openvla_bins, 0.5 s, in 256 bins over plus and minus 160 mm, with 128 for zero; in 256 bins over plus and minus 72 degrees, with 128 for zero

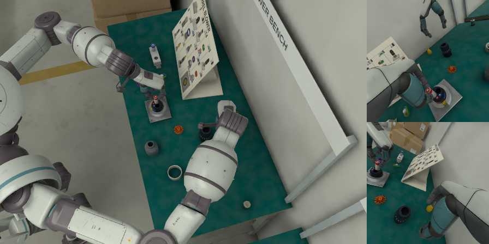R 156 5 1324, 2 46 89, 14 -88 45, 73, tips 21 11 153, 30 104 155, 5 105 155. L -121 -113 1454, 3 46 89, -100 6 0, 4, tips 21 -41 152, 24 -74 154, 9 -56 78. Base. Camera 1340, -2 -46 -89

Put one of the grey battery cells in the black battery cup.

128 128 128 128 128 128 157 128 128 128 128 128 128 128 128 128 128 135 141 128 128 128 0 127 133 130 127 124 130 128 128 128 128 128 128
